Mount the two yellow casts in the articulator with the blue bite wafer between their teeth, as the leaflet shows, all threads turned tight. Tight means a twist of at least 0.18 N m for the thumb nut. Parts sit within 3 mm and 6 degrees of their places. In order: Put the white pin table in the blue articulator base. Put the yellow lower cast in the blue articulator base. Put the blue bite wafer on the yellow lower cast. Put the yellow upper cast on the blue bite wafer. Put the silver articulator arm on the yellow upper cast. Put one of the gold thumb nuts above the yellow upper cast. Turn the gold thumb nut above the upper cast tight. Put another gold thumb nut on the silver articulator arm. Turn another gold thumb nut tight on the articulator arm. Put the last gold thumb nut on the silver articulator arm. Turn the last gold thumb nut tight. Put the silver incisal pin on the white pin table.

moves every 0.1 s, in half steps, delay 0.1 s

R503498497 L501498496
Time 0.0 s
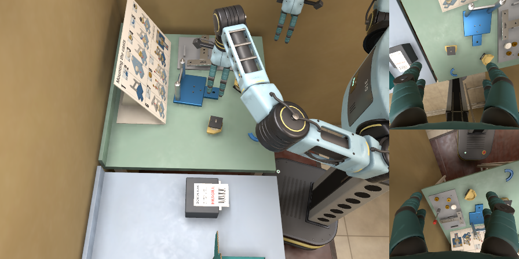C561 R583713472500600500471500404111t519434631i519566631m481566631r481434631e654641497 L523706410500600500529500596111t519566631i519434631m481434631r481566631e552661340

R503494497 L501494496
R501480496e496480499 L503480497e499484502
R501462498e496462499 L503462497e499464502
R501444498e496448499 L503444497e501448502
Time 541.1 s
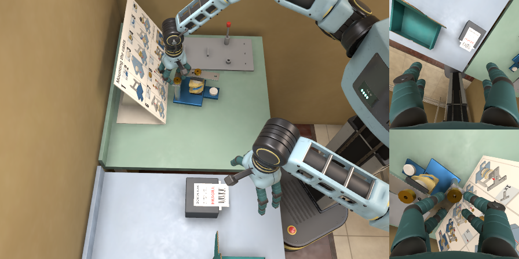C561 R486748441500600500411500454032t518476631i519524631m481523631r481477631e547647446 L539688317500600500456500590111t519566631i519434631m481434631r481566631e607643284

R504498499500502500500t500510500i500495500m500496500r500504500
R504498499500506500500
R506498500500516500500t500504500i500495500
R506498500500524500500t500498500i500498500m500496500r500504500
R506498500500522500500i500500499m500496501r500504501
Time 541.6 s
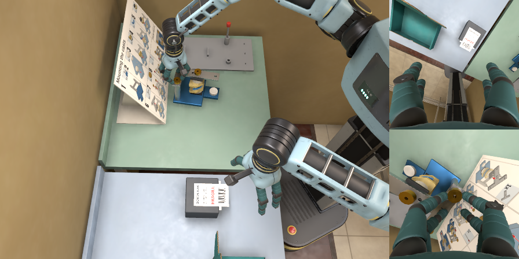C561 R486748441500600500409500458023t518481631i519521631m481520631r481480631e547646446 L539688317500600500456500590111t519566631i519434631m481434631r481566631e607643284

R506498500500514500500
Rt500502499i500497499m500499499r500501499
Rt500507498i500490498m500493497r500507497
Rt500511496i500484495m500487494r500513494
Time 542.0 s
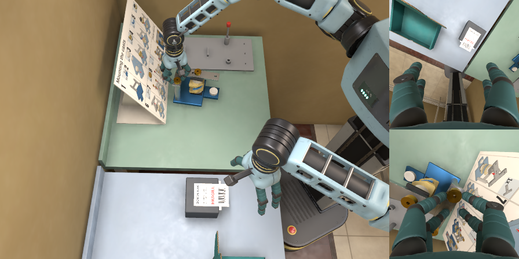C561 R486748441500600500406500466023t518481631i519520631m481516631r481484631e547646446 L538688317500600500456500590111t519566631i519434631m481434631r481566631e607643284

Rt500511496i500482494m500486494r500514494
Rt500510497m500490496r500510496
hold
hold
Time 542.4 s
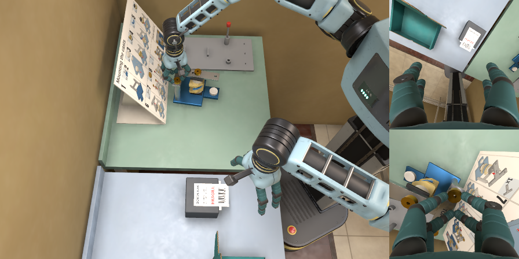C561 R486749441500600500406500466020t518483630i519519631m481506627r481494627e547646446 L538688317500600500456500590111t519566631i519434631m481434631r481566631e608643284

Rt500505498i500491497m500498499r500502499
R502498499500496500500t500500499i500500499m500500499r500500499
R502498499500490500500t500498500i500502500m500502500r500498500
R501498498499482502500t500496500i500504500m500504500r500496500
R501498498499480502500t500496500i500504500m500504500r500496500
R501498498500480500500
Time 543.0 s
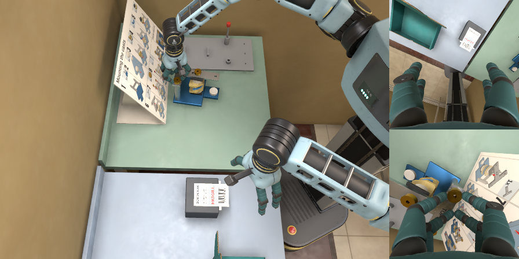C561 R486749441500600500408500460026t519480630i519522631m481509627r481491627e547646446 L539688317500600500456500590111t519566631i519434631m481434631r481566631e607643284

Rt500499500i500501500m500508502r500492502
R502496499t500499500m500510503r500490503
R502496499t500499501m500510504r500490504
Rm500508503r500492503
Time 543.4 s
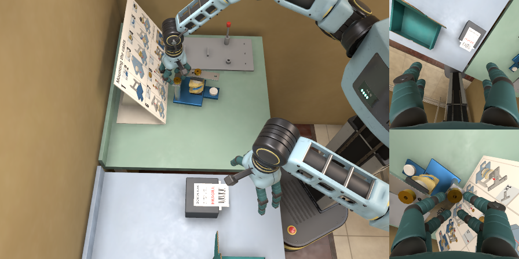C561 R486749441501600500411500454030t519477630i519524631m481517629r481483629e547647446 L538688317500600500456500590111t519566631i519434631m481434631r481566631e607643284

hold
Rm500503501r500497501
hold
Rt500505500i500495500m500495500r500505500
R504498499501502502500i500491500m500495500r500505500
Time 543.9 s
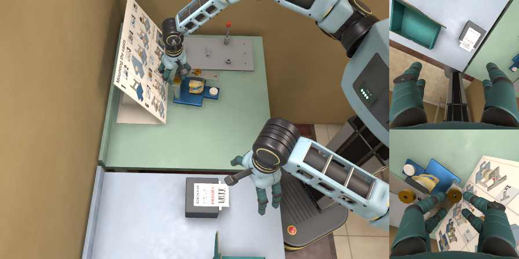C561 R486748441500600500411500454031t519477631i519524631m481523631r481477631e547647446 L539688317500600500456500590111t519566631i519434631m481434631r481566631e607643284

R504496499501506502500t500505500i500496500m500495500r500505500
R506496500500516500500t500505500i500501500m500495500r500505500
R508498500500524500500t500503499i500496499m500496499r500504499
R508498500500522500500t500507497i500489496m500491496r500509496
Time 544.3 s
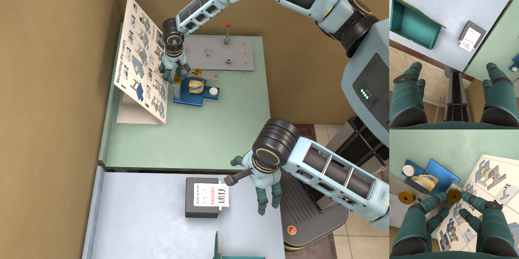C561 R486748441500600500410500457023t519481631i519521631m481518631r481482631e547646446 L538688317500600500456500590111t519566631i519434631m481434631r481566631e607643284

R504498499500514500500i500486496m500491496r500509496
R504498499500508500500t500504498i500490497m500495498r500505498
Rt500505498i500490497m500497499r500503499
Rt500506498m500499500r500501500
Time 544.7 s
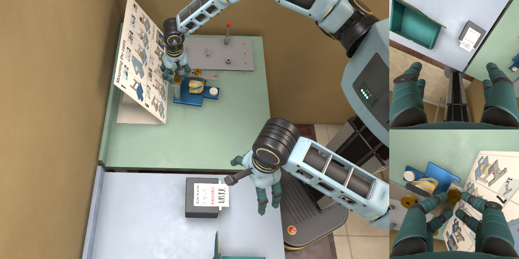C561 R486749442500600500406500467021t518482630i519519631m481509628r481491628e547646446 L538688317500600500456500590111t519566631i519434631m481434631r481566631e607643284

R504496499
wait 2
R504496499500498500500t500503499i500495499
R502496499500494500500t500501500i500501500
R502496499500488500500t500498500i500502500m500502500r500498500
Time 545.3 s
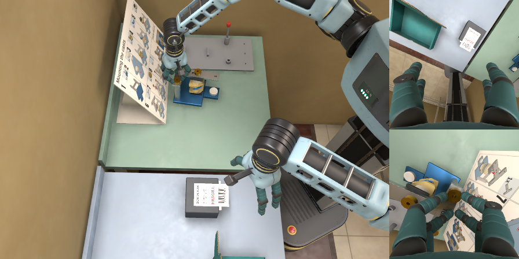C561 R486748442500600500406500466022t518481630i519520631m481508628r481492628e547646446 L538688317500600500456500590111t519566631i519434631m481434631r481566631e608643284

R501498498500482500500t500496500i500504500m500505500r500495500
R501498498500482500500t500496500i500504500
R501498498500482500500
Ri500501500m500508502r500492502
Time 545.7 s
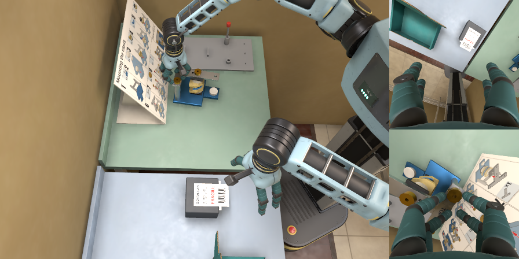C561 R486748441500600500409500458029t518478631i519523631m481512628r481488628e547646446 L539688317500600500456500590111t519566631i519434631m481434631r481566631e607643284

Rm500509503r500491503
Rm500509503r500491503
Rm500506502r500494502
Rt500499500m500504501r500496501
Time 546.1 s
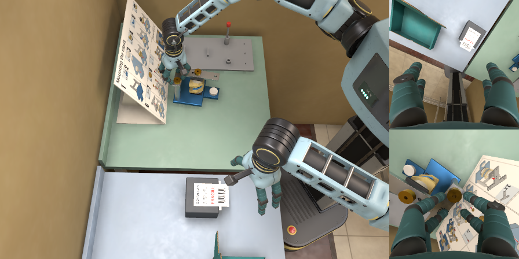C561 R486748441500600500411500454030t518477631i519524631m481521631r481479631e547646446 L539688317500600500456500590111t519566631i519434631m481434631r481566631e607643284

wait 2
R504498499500502500500t500504500i500495500m500495500r500505500
R504498499500506500500t500509500m500495500r500505500
R506498500500516500500t500504500i500495500m500495500r500505500
R508498500499524502500t500504500i500498500m500495500r500505500
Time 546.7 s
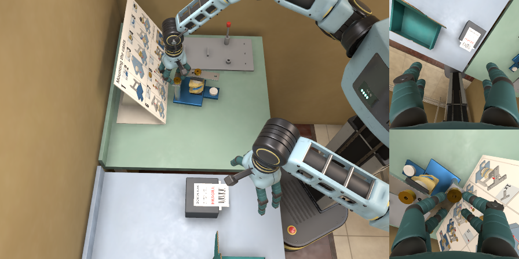C561 R486748441500600500410500456023t518481631i519521631m481520631r481480631e547646446 L539688317500600500456500590111t519566631i519434631m481434631r481566631e607643284

R506498500501522502500t500501499i500496499m500497499r500503499
R506498500502514501500t500506498i500490497m500492497r500508497
Rt500510497i500484495m500487495r500513495
R502498499500502500500t500510497i500483494m500487495r500513495
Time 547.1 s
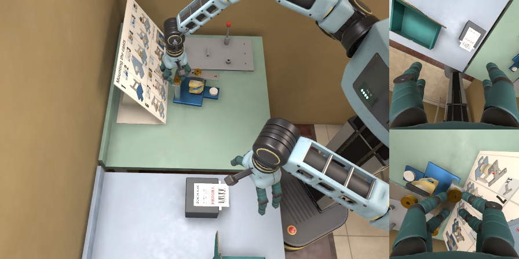C561 R486749442500600500406500467021t518482630i519520631m481514630r481486630e547645445 L539688317500600500456500590111t519566631i519434631m481434631r481566631e607643284

Rt500511497i500483494m500490496r500510496
hold
R504496499t500511496
hold
hold
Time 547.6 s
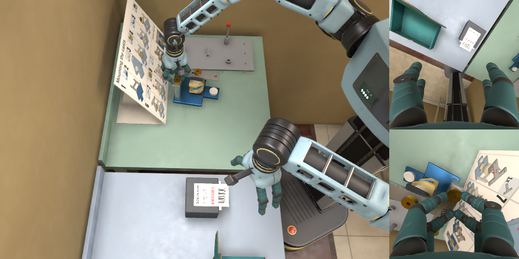C561 R486748442500600500405500467019t518483631i519519631m481506627r481494627e547645445 L539688317500600500456500590111t519566631i519434631m481434631r481566631e607643284

R502498499500498500500t500508498i500487496m500497499r500503499
R502496499500496500500t500503500i500496499m500499500r500501500
R501496498500488500500t500499500i500501500m500501500r500499500
R501498498500484500500t500497500i500503500m500503500r500497500
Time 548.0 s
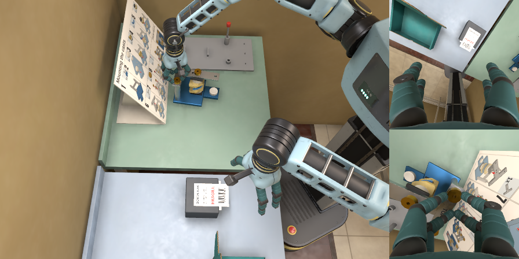C561 R486748442500600500406500466021t518482631i519519631m481507627r481493627e547646445 L539688317500600500456500590111t519566631i519434631m481434631r481566631e607643284

R501498498500480500500t500495499i500505499m500505500r500495500
R501498498500482500500t500494499i500506499m500511502r500489502
R502498499500488500500t500496500i500503500m500512503r500488503
Rt500499500m500511503r500489503
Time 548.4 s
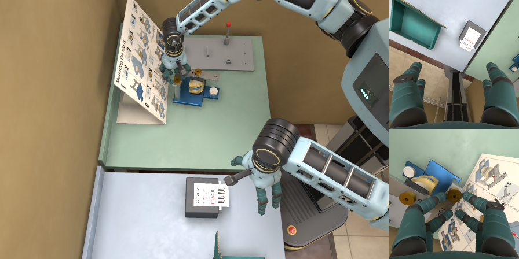C561 R486748441500600500410500456031t518476630i519524631m481513628r481487628e547646446 L538688317500600500456500590111t519566631i519434631m481434631r481566631e607643284

Ri500499500m500508502r500492502
Ri500499500
hold
hold
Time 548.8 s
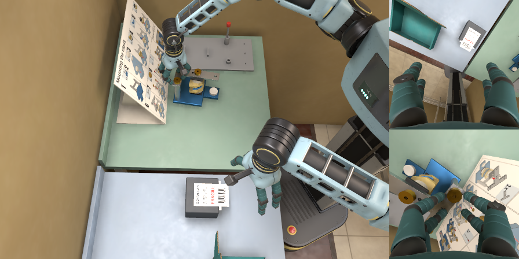C561 R486748441500600500411500455032t518476631i519524631m481523631r481477631e547646446 L539688317500600500456500590111t519566631i519434631m481434631r481566631e607643284

R504498499500502500500t500509500i500490500m500496500r500504500
R504498499500506500500i500495500
R506496500500516500500t500504500i500495500
R506496500499524502500t500498500i500500499m500496500r500504500
R506498500499522502500m500496501r500504501
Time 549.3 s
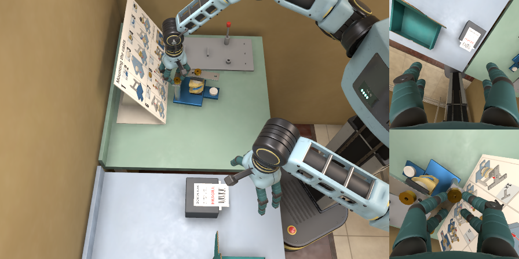C561 R486748441500600500409500458023t518482631i519521632m481520631r481480631e547646446 L539688317500600500456500590111t519566631i519434631m481434631r481566631e607643284

R506498500500514500500
Rt500503499i500495499m500498499r500502499
Rt500508498i500489497m500492497r500508497
Rt500512497i500483495m500487494r500513494
